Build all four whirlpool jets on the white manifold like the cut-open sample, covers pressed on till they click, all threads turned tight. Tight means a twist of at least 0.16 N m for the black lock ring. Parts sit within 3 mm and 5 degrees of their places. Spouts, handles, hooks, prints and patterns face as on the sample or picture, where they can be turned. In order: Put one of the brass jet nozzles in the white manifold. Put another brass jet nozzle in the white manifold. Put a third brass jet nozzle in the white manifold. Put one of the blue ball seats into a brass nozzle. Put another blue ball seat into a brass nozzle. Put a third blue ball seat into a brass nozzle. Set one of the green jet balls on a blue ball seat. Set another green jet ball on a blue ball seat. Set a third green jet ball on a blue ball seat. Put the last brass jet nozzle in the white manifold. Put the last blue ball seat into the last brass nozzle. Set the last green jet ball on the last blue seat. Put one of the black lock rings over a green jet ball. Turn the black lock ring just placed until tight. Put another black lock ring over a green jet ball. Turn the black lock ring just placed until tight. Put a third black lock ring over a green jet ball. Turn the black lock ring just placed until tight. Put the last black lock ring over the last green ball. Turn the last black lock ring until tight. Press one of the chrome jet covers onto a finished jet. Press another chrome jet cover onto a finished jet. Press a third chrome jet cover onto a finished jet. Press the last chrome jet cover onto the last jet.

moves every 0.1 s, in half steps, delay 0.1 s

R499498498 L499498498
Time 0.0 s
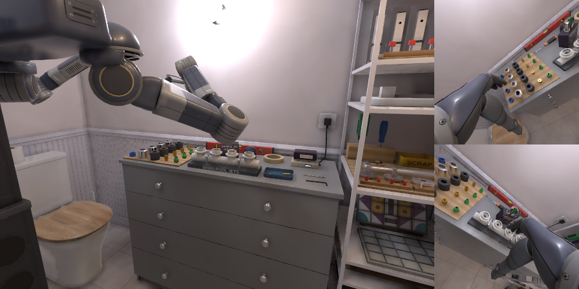C514 R481530485500600500540500592096t515488623i521606624m504606625r487607622l472604602e508522405 L388511521500600500461500408096t515512623i521394624m504394625r487393622l472396602e310498485

R499494498 L499494498
R499488498e500488500 L499486496e503488501
R499482498e500482500 L499482496e500482500
R500488496 L499488496
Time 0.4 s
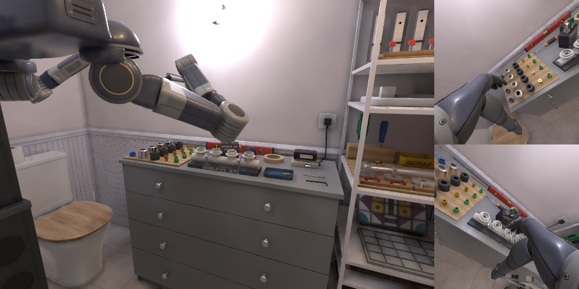C514 R481528485500600500540500592096t515488623i521606624m504606625r487607622l472604602e508519406 L388508521500600500461500408096t515512623i521394624m504394625r487393622l472396602e310495485

hold
hold
hold
R512498491500504500500
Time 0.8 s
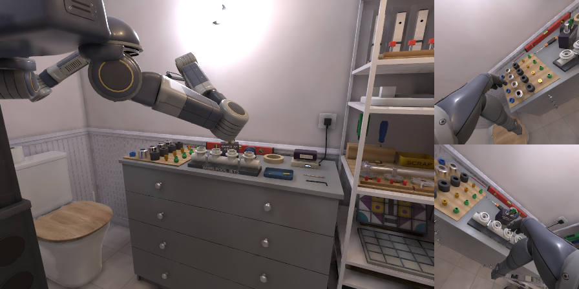C514 R481528484500600500540500592096t515488623i521606624m504606625r487607622l472604602e508519405 L388508521500600500461500408096t515512623i521394624m504394625r487393622l472396602e310495485

R529498482500510500500
R548500468500516500500
R564500455500520500500
R576500442500522500500e512510439 L501498497
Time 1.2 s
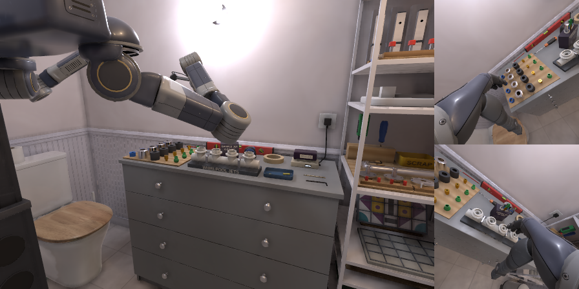C514 R491528478500600500550500587096t515488623i521606624m504606625r487607622l472604602e509521399 L388508521500600500461500408096t515512623i521394624m504394625r487393622l472396602e310495485

R581502433500524500500e511512429
R579506428500522500500e505516427
R575506423500522500500
R569506419500522500500
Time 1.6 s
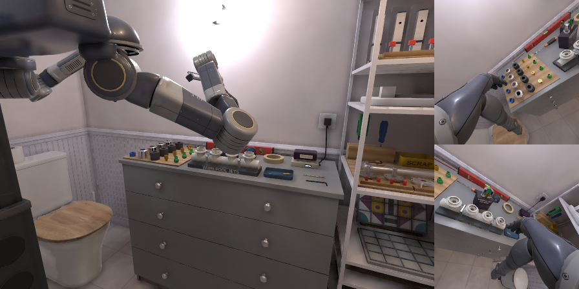C514 R509529463499600500564500577096t515488623i521606624m504606625r487607622l472604602e510525382 L388508521500600500461500408096t515512623i521394624m504394625r487393622l472396602e310495485

R565508416499522498500
R560510412499522498500e484520427
R556512409500522500500e478518429
R551514406498522501500e473522431
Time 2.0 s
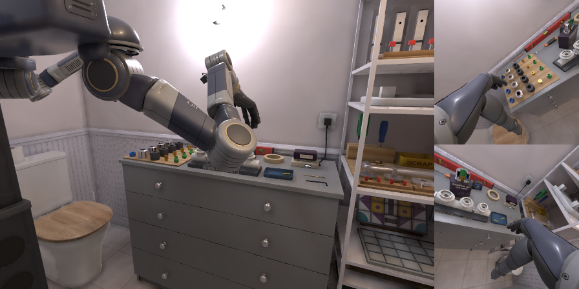C514 R521531446500600501575499566096t515488623i521606624m504606625r487607622l472604602e508529370 L388508521500600500461500408096t515512623i521394624m504394625r487393622l472396602e310495485

R543516403498522501500e466524436
R536516402500522500500e458526437
R531518399499522498500e453528441
R526520397499522498500e446530446
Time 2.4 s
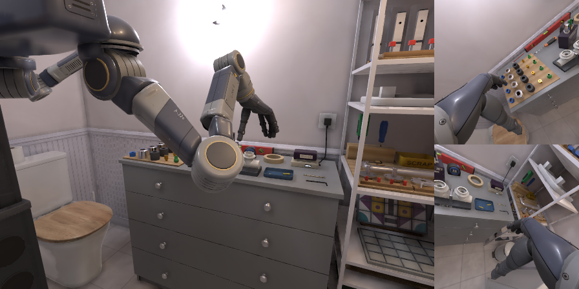C514 R532535422500600501586500550096t515488623i521606624m504606625r487607622l472604602e497536351 L388508521500600500461500408096t515512623i521394624m504394625r487393622l472396602e310495485

R521522397498522501500e442530452
R517522396498522501500e437538471
R513524398500524500500e431554500
R511528399500524500500e432562523
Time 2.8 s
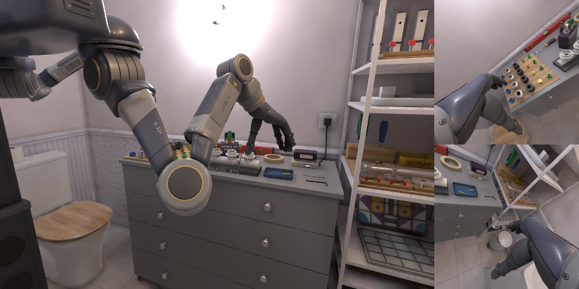C514 R536541399500600501594500534096t515488623i521606624m504606625r487607622l472604602e482546345 L388508521500600500461500408096t515512623i521394624m504394625r487393622l472396602e310495485

R511528399497522499500e439556537
R508528406498522501500e451546543
R502526418500522500500e459536544
R499520438500518500500e474526536
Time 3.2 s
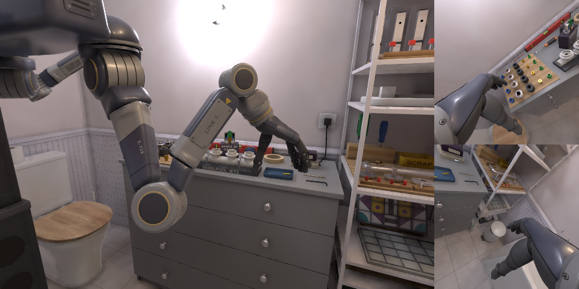C514 R538546380500600501598500520096t515488623i521606624m504606625r487607622l472604602e472555351 L388508521500600500461500408096t515512623i521394624m504394625r487393622l472396602e310495485

R499512460498514501500e487514527
R499506481e495506515
hold
hold
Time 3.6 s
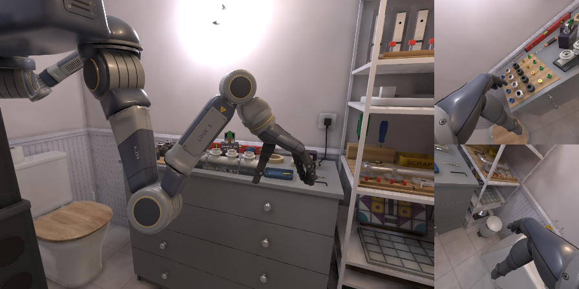C514 R538549373499600500599500512096t515488623i521606624m504606625r487607622l472604602e468559357 L388508521500600500461500408096t515512623i521394624m504394625r487393622l472396602e310495485

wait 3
R499498496
hold
R497498499
hold
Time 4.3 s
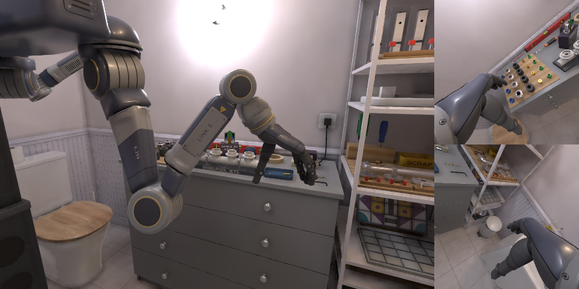C514 R538549373500600500599500512096t515488623i521606624m504606625r487607622l472604602e468559357 L388508521500600500461500408096t515512623i521394624m504394625r487393622l472396602e310495485

hold
hold
B505497499
B513491497
B523485496
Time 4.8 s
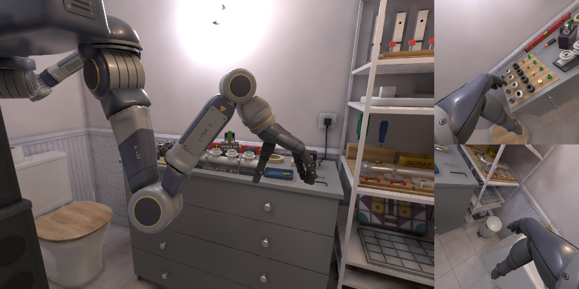C514 R539548373500600500599500511096t515488623i521606624m504606625r487607622l472604602e470559359 L390507522500600500460500408096t515512623i521394624m504394625r487393622l472396602e313495487

B532480494
B539475493
B545471492
B550468491
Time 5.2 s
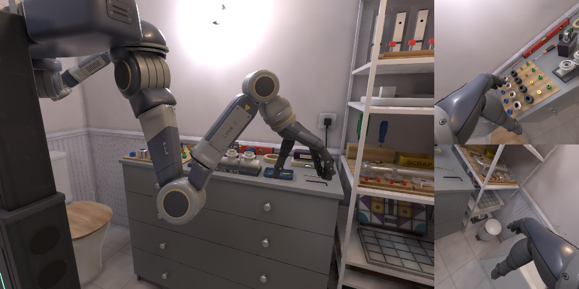C514 R556549382500600500600500509096t515488623i521606624m504606625r487607622l472604602e486559368 L410508534500600500459500409096t515512623i521394624m504394625r487393622l472396602e332495500

B553466490
B553465490
B553465490
B552466490
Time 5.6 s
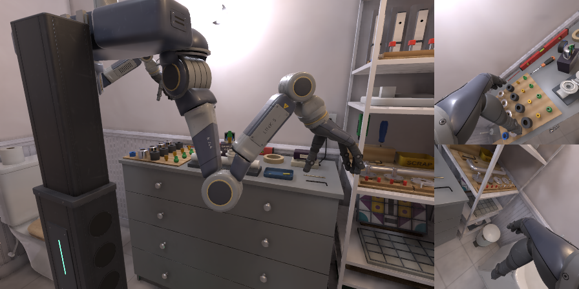C514 R577549391500600500600500507096t515488623i521606624m504606625r487607622l472604602e504559377 L436508547500600499456499410096t515512623i521394624m504394625r487393622l472396602e352495513

B549469490
B543472492
B537476493
B530481494
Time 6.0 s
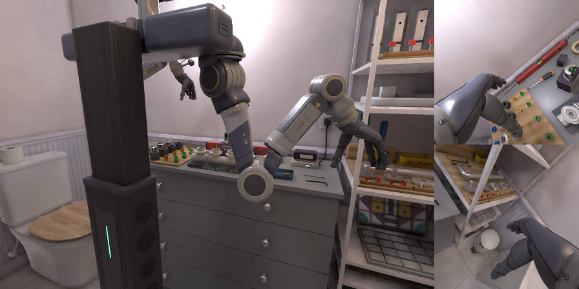C514 R599549400499600500600501504096t515488623i521606624m504606625r487607622l472604602e525559388 L462508560500600499454499411096t515512623i521394624m504394625r487393622l472396602e378495528

B521487496
R494496496 B512492498
hold
hold
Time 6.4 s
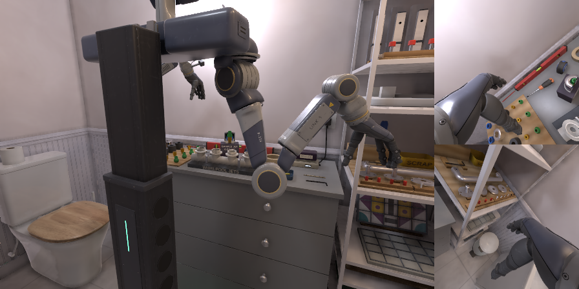C514 R607549403499600500600501503096t515488623i521606624m504606625r487607622l472604602e535559393 L472508564500600500453499412096t515512623i521394624m504394625r487393622l472396602e389495535

hold
hold
hold
hold
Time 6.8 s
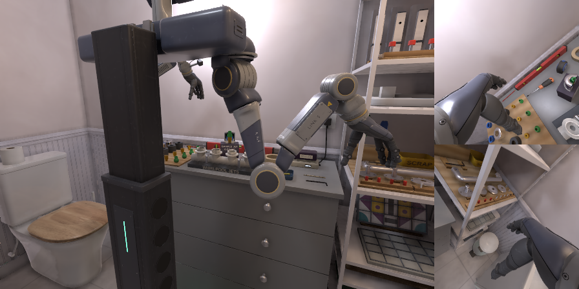C514 R606549402500600500600500503096t515488623i521606624m504606625r487607622l472604602e535559393 L470508564500600500453500412096t515512623i521394624m504394625r487393622l472396602e390495535

hold
hold
L496498496
hold
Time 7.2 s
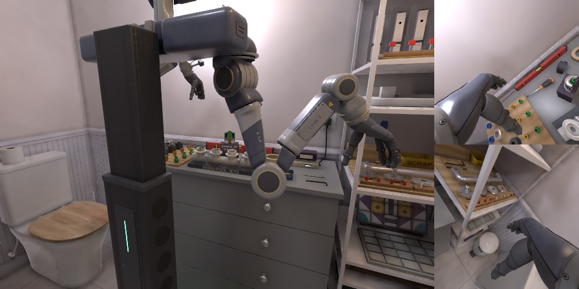C514 R606549402500600500600500503096t515488623i521606624m504606625r487607622l472604602e535559393 L471508564500600500453500412096t515512623i521394624m504394625r487393622l472396602e390495535

hold
Li501500500r500505501
Lm501500500r500528499l501515506
Li502500500m502500500r501560478l505546502
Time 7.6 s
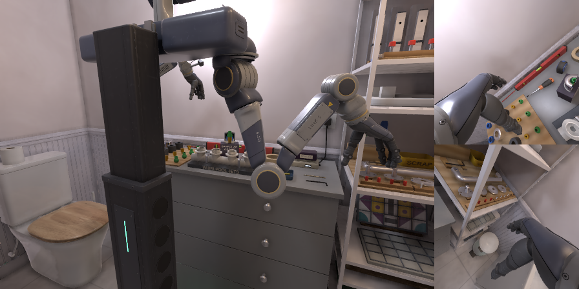C514 R606549402500600500600500503096t515488623i521606624m504606625r487607622l472604602e535559393 L471508564500600500453500412096t515512623i522395624m504394625r487404623l472399604e390495535

Lr502557452l507562477
Lr504532448l506545454
Lr502507468l503516461
Lr500500489l500501479
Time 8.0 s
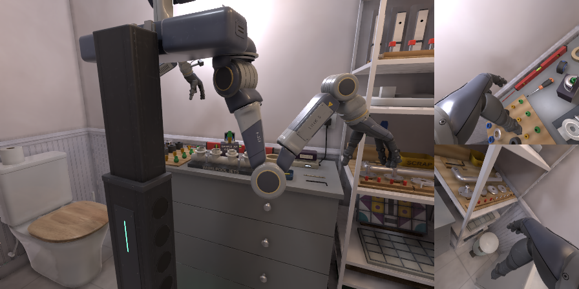C514 R606549402500600500600500503096t515488623i521606624m504606625r487607622l472604602e535559393 L471508564500600500453500412096t515512623i523394624m506394625r490460569l478462567e390495535

Ll501499494
L496502497t500494501i501510501m500507500l501500497
L489512496t500488501i500515501m500512500
L478528493500502500500t500488501i500513500m500512500l500500499
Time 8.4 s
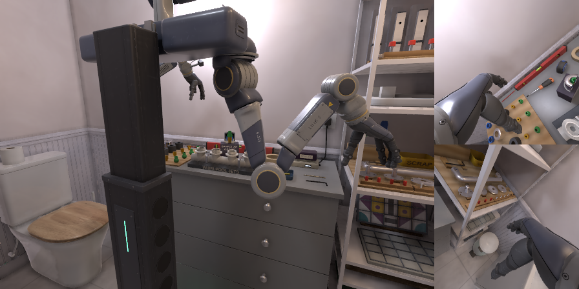C514 R606549402500600500600500503096t515488623i521606624m504606625r487607622l472604602e535559393 L470508563500600500453500412094t515508624i524401625m506398625r490460566l479461561e389495535

L465550489500504500500t500487500i500511500m500512500
L453566486t500488500i500512500m500512500
L445578481500504500500t500487500i500512500m500512500e441562449
L443584480t500488500i500512500m500512500
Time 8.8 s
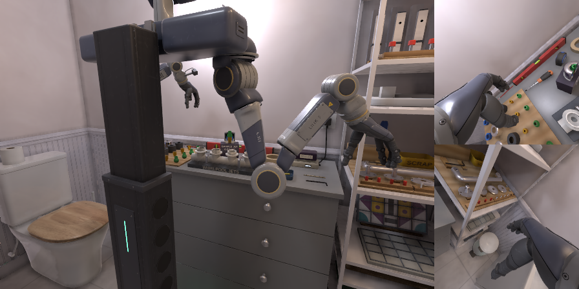C514 R606549402500600500600500503096t515488623i521606624m504606625r487607622l472604602e535559393 L461523561500600500450499413057t515490624i523420625m506416625r490460566l479461560e378508526

L440584479500504500500t500489500i500505500m500512500
L442584478t500492500i500505500m500505500
L443582475500504500500t500498500m500504500e457564410
L442582474i500501500e461558401
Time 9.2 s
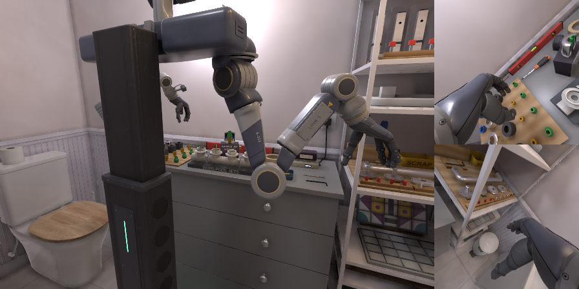C514 R606549402500600500600500503096t515488623i521606624m504606625r487607622l472604602e535559393 L448542556500600500448500415038t515479624i523428625m506426625r490460566l479461560e367524508

L441582472500502500500t501486497i499508499m500509498r500499498l500500498e468554393
L444582470500504500500t500496500i500502500m500502500r500500499l500500499e477548388
L446582469500504500500t500501500i500499500m500499500e486540388
L452576473500504500500r500500501l500500501
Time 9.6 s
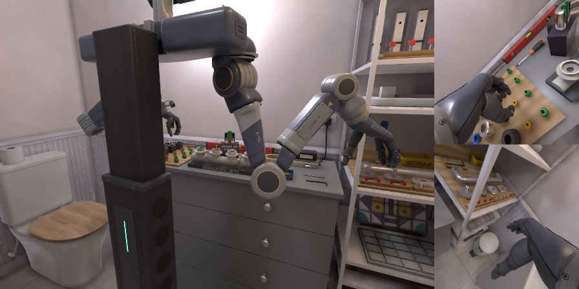C514 R606549402500600500600500503096t515488623i521606624m504606625r487607622l472604602e535559393 L435561550500600500446500416029t515475624i523431625m506430625r490460565l478461559e362535483

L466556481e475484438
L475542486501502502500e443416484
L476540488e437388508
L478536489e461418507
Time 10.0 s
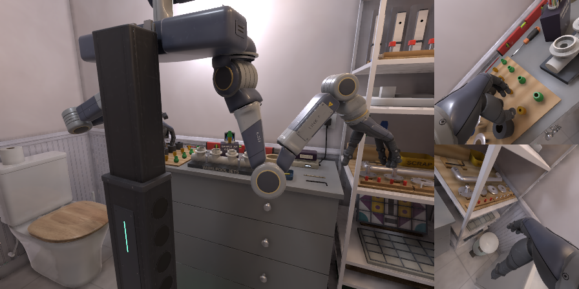C514 R606549402500600500600500503096t515488623i521606624m504606625r487607622l472604602e535558393 L430571546499600500444500417034t515478624i523429625m506429625r490460566l478461560e356528475

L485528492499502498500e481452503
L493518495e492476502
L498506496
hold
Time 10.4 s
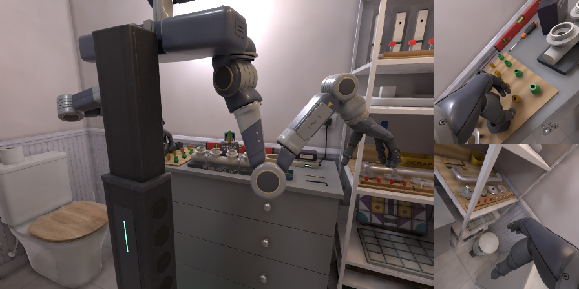C514 R606548402500600500600500503096t515488623i521606624m504606625r487607622l472604602e535558393 L427577545500600500443500418034t515478624i523428625m506429625r490460566l478461560e350515476

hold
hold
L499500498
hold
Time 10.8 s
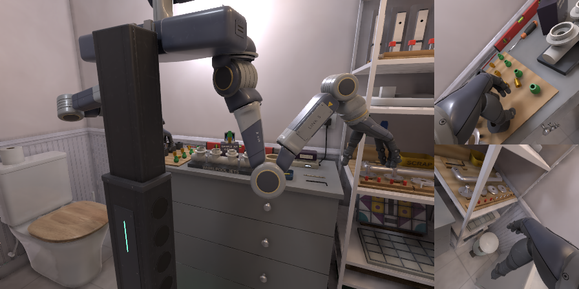C514 R606549402500600500600500503096t515488623i521606624m504606625r487607622l472604602e535558393 L427577545500600500443500418034t515478624i523428625m506429625r490460566l478461560e350515476

L502496504
L505488511500502500500e497480524
L512486528500504500500e498462553
L522488552500506500500e509470574
L531492565500506500500e519488578
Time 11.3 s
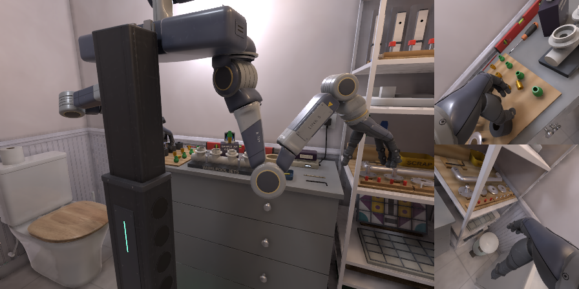C514 R606549402500600500600500503096t515488623i521606624m504606625r487607622l472604602e535559393 L429575550500600500442500419034t515478624i523428625m506429625r490460566l478461560e351510487

L532500567500506500500e525498572
L524508553502506499500e523502554
L514512531502504499500
L504508512
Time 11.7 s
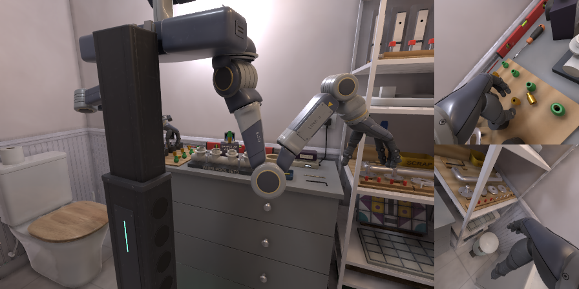C514 R606549403500600500600500503096t515488623i521606624m504606625r487607622l472604602e535559393 L435576563500600500438500422034t515478624i523428625m506429625r490460566l478461560e356510499

L501502502
hold
hold
L499502498
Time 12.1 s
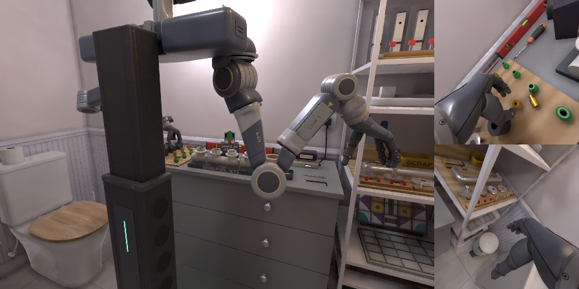C514 R606548402500600500600500503096t515488623i521606624m504606625r487607622l472604602e535559393 L436577564500600500438500422034t515478624i523428625m506429625r490460566l478461560e356510500

L501514497t500496500i500504500m500504500
L500526496
L500532496t500496500i500505500m500504500
L499532498t500496500i500505500m500504500
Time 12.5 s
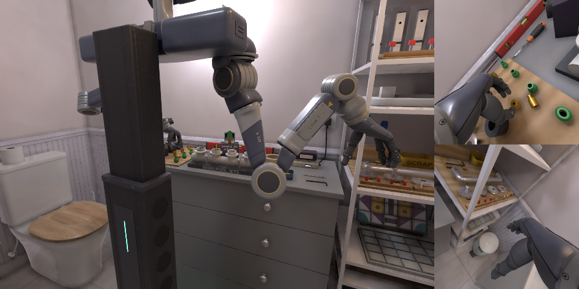C514 R606549402500600500600500503096t515488623i521606624m504606625r487607622l472604602e535559393 L436581564500600500438500422028t515475624i523432625m506432625r490460566l478461560e357514499

L499524498i500505500m500504500
L501516497t500497500i500505500m500504500
L499506498t500497500i500505500m501504500
Lt500497500i500505500m501504500
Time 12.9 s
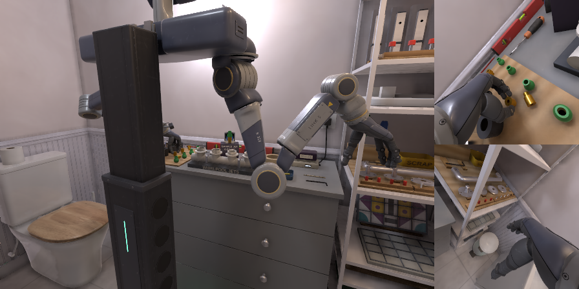C514 R606549402500600500600500503096t515488623i521606624m504606625r487607622l472604602e535559393 L436586564500600500438500422020t515472624i523437625m506436625r490460566l478461560e358516499

Lt500496500i500505500m500505500
Lt500499500i500501500m499500500
Lt500494499i500502499m500501499r500500499l501500499
L499498498500502500500t501490497i499504498m500503498r500500497l501500497
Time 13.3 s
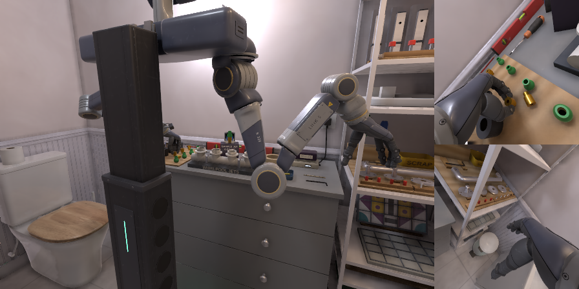C514 R606549402500600500600500503096t515488623i521606624m504606625r487607622l472604602e535559393 L436586564500600500438500422016t515471625i524441626m506439626r490460566l478461560e358516499

L499488498500504500500t501488497i499505498m500505498
L501472497500506500500t501490497i499505498r500500497l501500497
L514450488500508500500t501489497i499507498m500506498r500500497l501499497
L530436480500512500500e498460519
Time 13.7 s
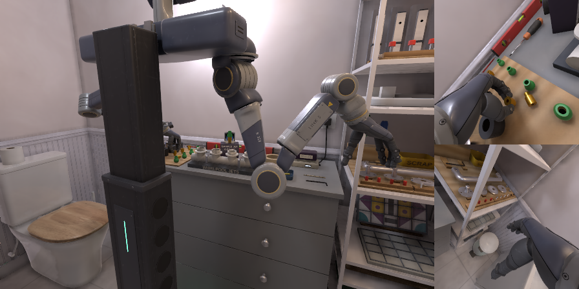C514 R606549402500600500600500503096t515488623i521606624m504606625r487607622l472604602e535559393 L436582564500600500435500424014t515469624i524441625m506439625r490460562l479461556e357512500

L552436469500514500500r500500497l500500498e506466529
L569444458500512500500l500500498e516480537
L579454453500512500500i499506498r500499497l500500498
L583462451500514500500
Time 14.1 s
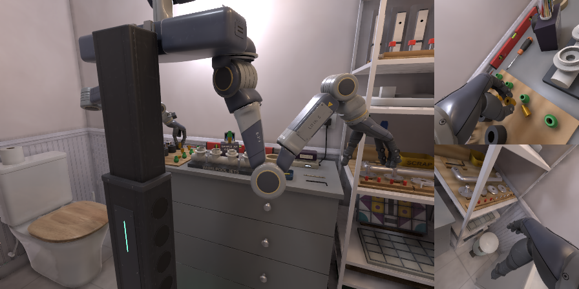C514 R606549402500600500600500503096t515488623i521606624m504606625r487607622l472604602e535559393 L449568556500600500428500431014t515469624i524441625m507439625r490460559l479460553e360507508

L585470450500514500500r500499498l500499498
L586474449500512500500e552506559
L586478449499512498500e562502560
L586480449499512498500r499499499l500499499e570506559
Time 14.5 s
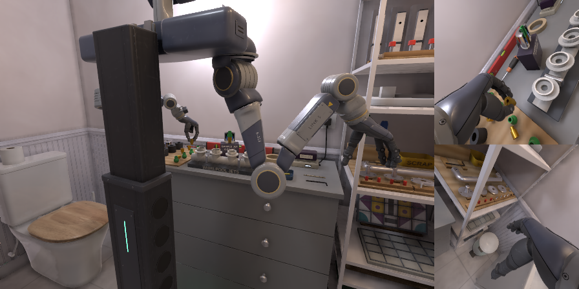C514 R606549402500600500600500503096t515488623i521606624m504606625r487607622l472604602e535559393 L468562546500600500421500438014t515469624i524441625m507439625r490459557l478459551e371508521

L587482447500512500500e576508558
L587486447502514499500e585506553
L586488449502514499500e589506547
L586490449500512500500e595506541
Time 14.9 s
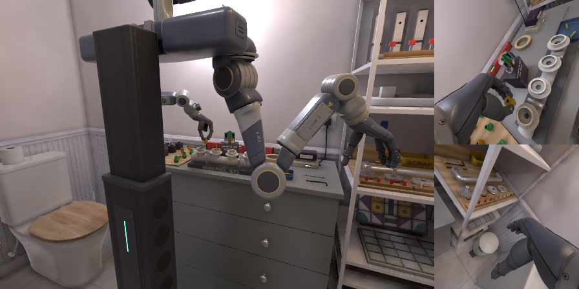C514 R606549402500600500600500503096t515488623i521606624m504606625r487607622l472604602e535559393 L488559534500600500415500447014t515469624i524441625m507439625r490458556l478458551e390509533

L588492448499512498500e602504533
L588494448499512498500e605500525
L586496448500514500500e603500517
L586498448502514499500e601500509
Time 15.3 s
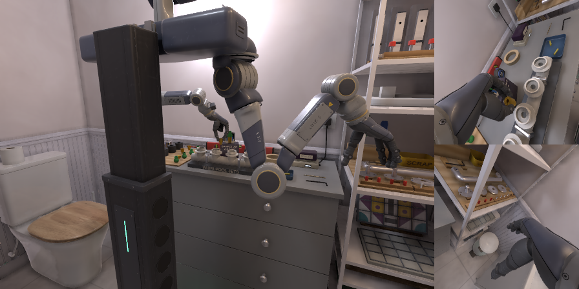C514 R606549402500600500600500503096t515488623i521606624m504606625r487607622l472604602e535559393 L506558525500600500411500454014t515469624i524441625m507439625r490458556l478458551e408510538

L586500449501512497500e601500500
L585502450499512498500e597500493
L579506453500514500500e588502487
L567508459500512500500e572506483
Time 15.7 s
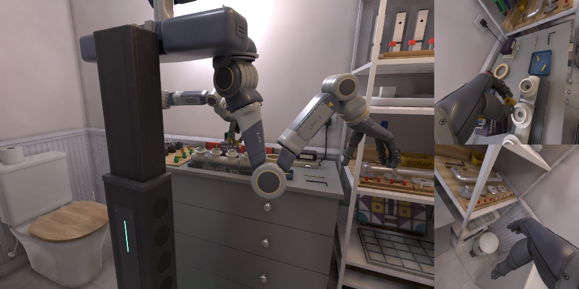C514 R606549402500600500600500503096t515488623i521606624m504606625r487607622l472604602e535558393 L528558512500600500407499464014t515469624i524441625m507439625r490458556l478458551e435510538

L544512471499510498500e546504488
L523512484501508497500
L506506495501504497500
L498502496
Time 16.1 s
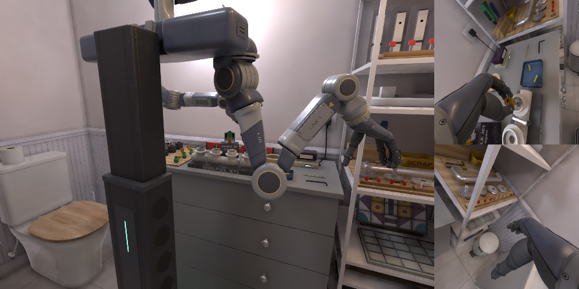C514 R607549402499600500600501503096t515488623i521606624m504606625r487607622l472604602e535559393 L538561507500600500404500471014t515469624i524441625m507439625r490458556l478458551e442510536

hold
L497498499
hold
Lt502489497r500499500
hold
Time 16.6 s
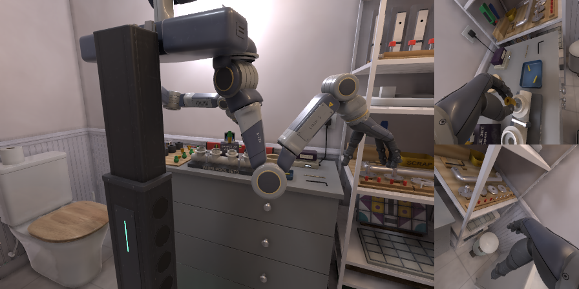C514 R606549402499600500600501503096t515488623i521606624m504606625r487607622l472604602e535559393 L538561507500600500404500471014t515469624i524441625m507439625r490458556l478458551e442511536

L495496498
hold
hold
hold
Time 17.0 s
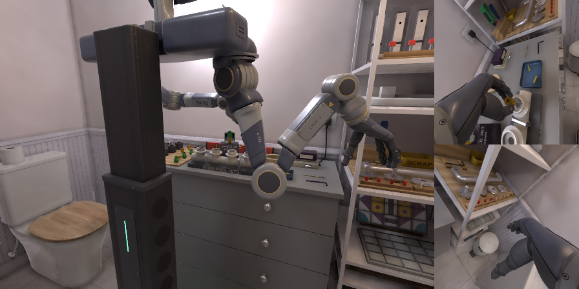C514 R606549402499600500600501503096t515488623i521606624m504606625r487607622l472604602e535559393 L537561507500600500404500471014t516469624i524441625m507440625r490457556l478458550e442511536

L498508501
L496516502500502500500
L496520500500514500500
L497520499500524500500
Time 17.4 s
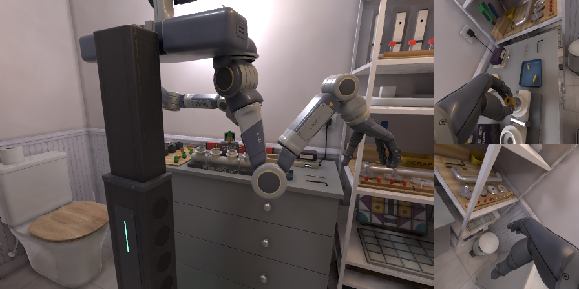C514 R606549402499600500600501503096t515488623i521606624m504606625r487607622l472604602e535559393 L537564507500600500403500475014t516469624i524441625m507440625r490457556l478458550e441512536

L497518499500528500500
L497514499500530500500
L497508499500530500500e491492505
L497504499501528497500e493492504
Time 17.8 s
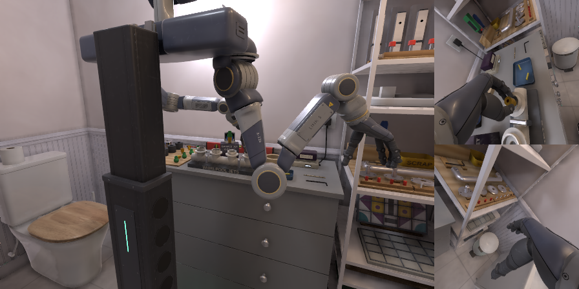C514 R606549402500600500600500503096t515488623i521606624m504606625r487607622l472604602e535559393 L537567507499600500400499498014t516469624i524441625m507440625r490457556l478458550e438512536

L498502501501518497500
hold
hold
hold
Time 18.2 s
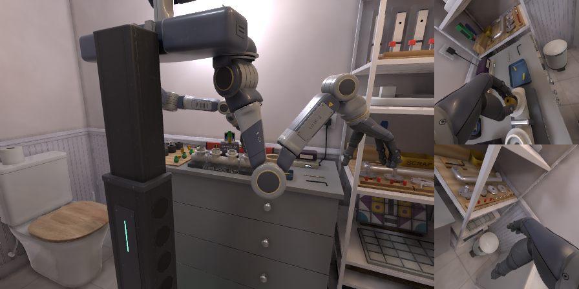C514 R606549402499600500600501503096t515488623i521606624m504606625r487607622l472604602e535559393 L538568507501600500400500506014t516469624i524441625m507440625r490457556l478458550e438512536

L497500499t501494499i499503499m500503499
Lt500499500i500501500m500501500
L496500500t500501500i500498500m500498500
Lt500503500i500497500m500497500
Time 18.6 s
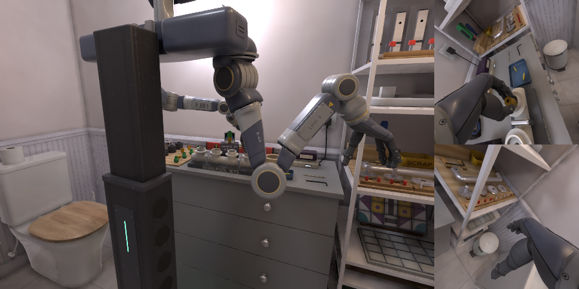C514 R606549402499600500600501503096t515488623i521606624m504606625r487607622l472604602e535559393 L538568507501600500400501506015t516470624i524440626m507439625r490457556l478458550e438512536

Lt500504500i500496500m500496500
Lt500509500i500489500m500491500r500501502l500501501
L493488499501496502500t499513500i500487500m500489500r500501504l501502505
L487474502501490502500t499514501i500486500m499491500l500501504
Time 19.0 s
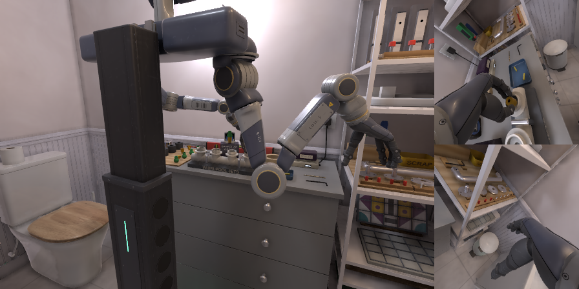C514 R606549402499600500600501503096t515488623i521606624m504606625r487607622l472604602e535559393 L537568507500600500400500505026t516474624i524433625m507432625r490458557l478459551e438512536

L469458514500484500500t499503500i500496500m500497500r500501506l501502504
L444452526499480498500t500498500i500501500m500501500l501501504e447478516
L423460539500478500500t500496500i500503500r500501505l501501504e425480516
L409474546500478500500r500500502e408490509
